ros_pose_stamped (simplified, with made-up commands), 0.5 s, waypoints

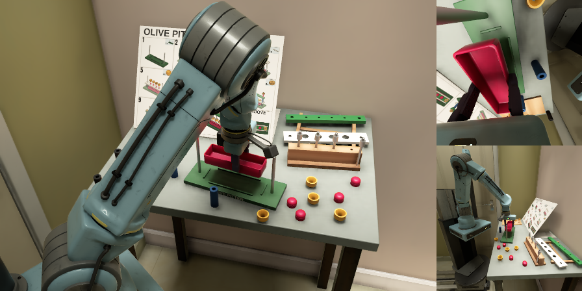R 481 86 91, 0 0 -100, -91 -41 0, 49. Base. Camera -27 -457 736, 50 60 -62, 75 -66 -3
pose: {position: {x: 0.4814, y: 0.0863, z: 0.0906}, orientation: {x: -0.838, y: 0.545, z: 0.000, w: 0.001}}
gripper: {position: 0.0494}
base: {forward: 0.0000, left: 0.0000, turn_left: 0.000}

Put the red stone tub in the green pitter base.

pose: {position: {x: 0.4777, y: 0.0852, z: 0.0546}, orientation: {x: -0.839, y: 0.545, z: 0.001, w: 0.001}}
gripper: {position: 0.0476}
base: {forward: -0.0001, left: -0.0001, turn_left: 0.000}
